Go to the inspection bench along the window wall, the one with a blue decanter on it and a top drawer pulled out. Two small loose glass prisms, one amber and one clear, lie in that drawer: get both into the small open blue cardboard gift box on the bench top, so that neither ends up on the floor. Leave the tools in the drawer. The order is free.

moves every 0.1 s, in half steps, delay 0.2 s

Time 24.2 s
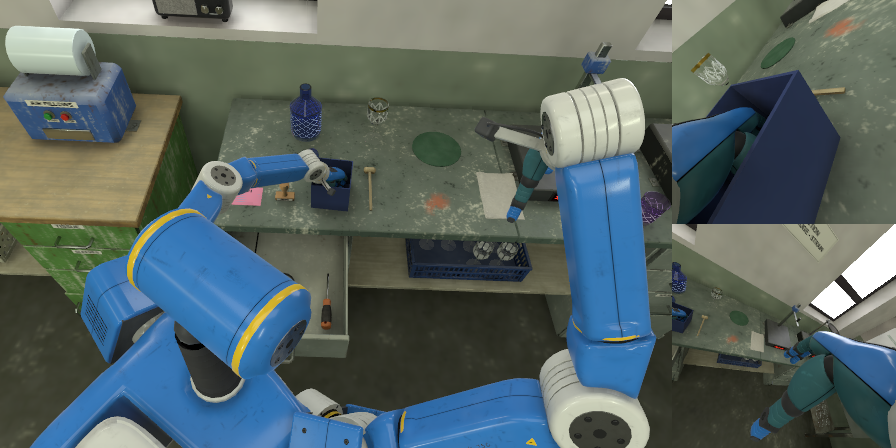C554 R574618351500600500556500583096t515488623i521606624m504606625e580633281 L511783483502600494438496421020t517478607i517430608m506455564e440699415

Lt499502500i499496500m500501504
Lt500500499m500500506
Lm500500506
Lm500500506
Li500500499m500501505
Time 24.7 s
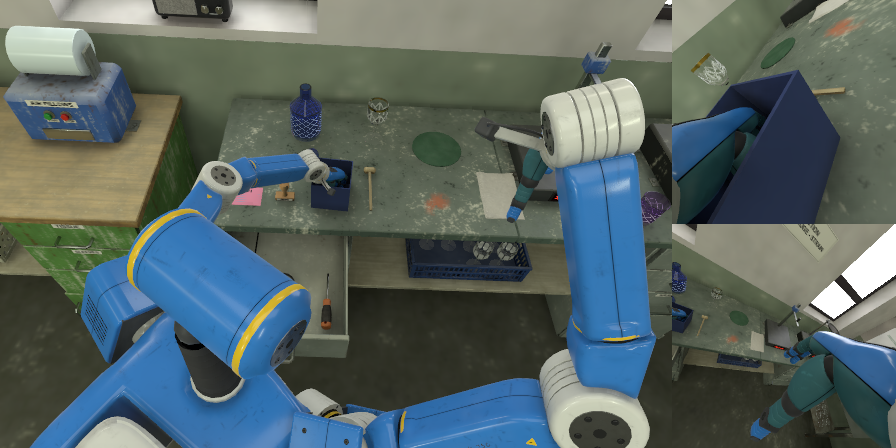C554 R574618351500600500556500583096t515488623i521606624m504606625e580633281 L511783483502600494438496421027t516482607i516425608m506456568e440699415

hold
hold
L499484499
L497472497
L497452497
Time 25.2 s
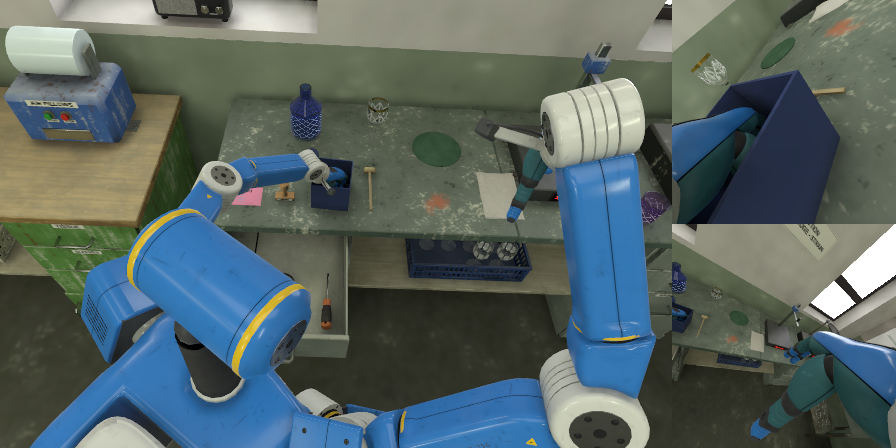C554 R574618351500600500556500583096t515488623i521606624m504606625e580633281 L511783483502600494438496421026t516482606i516425607m506457574e440699415

L497438497
L499414499
L497400497500502500500e477436506
L497390492
L495392482499504499500
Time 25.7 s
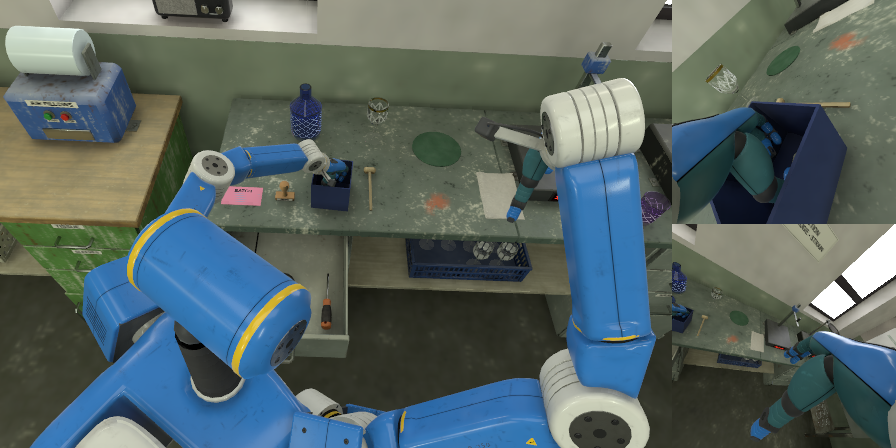C554 R574618351500600500556500583096t515488623i521606624m504606625e580633281 L511768483502600494438497421027t516482606i516425607m506457574e434688417

L488414449499510496500
L482442418498518493500
L477472394498522490500e419464494
L475492390497524489500e426472490
L474518389494524489500
